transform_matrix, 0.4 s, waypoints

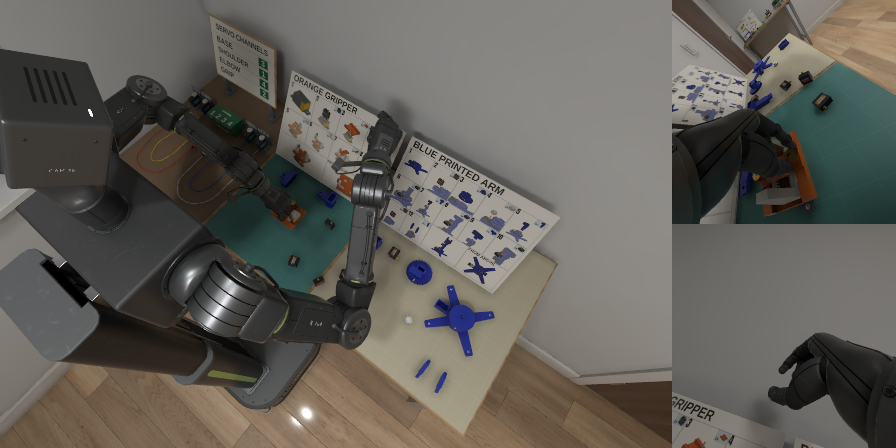R 583 -146 391, 63 56 -54, 68 -7 73, 11, tips 13 23 104, 13 56 105, 6 36 62, -9 33 56, -18 34 49. L 348 26 78, 0 0 -100, -16 99 0, 1, tips 6 -29 105, 22 -48 106, 6 -37 63, -9 -34 56, -18 -34 51. Base. Camera 80 -445 1049, 32 29 -90, 61 -79 -4
right matrix: -0.367 0.684 0.631 0.583 0.825 -0.073 0.560 -0.146 0.429 0.726 -0.537 0.391; gripper: 0.011; thumb: 0.013 0.023 0.104; index: 0.013 0.056 0.105; middle: 0.006 0.036 0.062; ring: -0.009 0.033 0.056; little: -0.018 0.034 0.049
left matrix: -0.987 -0.161 0.002 0.348 -0.161 0.987 -0.003 0.026 -0.002 -0.004 -1.000 0.078; gripper: 0.001; thumb: 0.006 -0.029 0.105; index: 0.022 -0.048 0.106; middle: 0.006 -0.037 0.063; ring: -0.009 -0.034 0.056; little: -0.018 -0.034 0.051
base: 0.000 0.000 0.000

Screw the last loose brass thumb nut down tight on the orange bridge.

right matrix: -0.368 0.682 0.632 0.583 0.826 -0.073 0.560 -0.146 0.428 0.727 -0.537 0.392; middle: 0.005 0.036 0.061; ring: -0.009 0.034 0.055
left matrix: -0.987 -0.159 0.002 0.347 -0.159 0.987 -0.003 0.026 -0.001 -0.004 -1.000 0.077; gripper: 0.009; thumb: 0.006 -0.023 0.104; index: 0.020 -0.054 0.106; middle: 0.006 -0.038 0.062
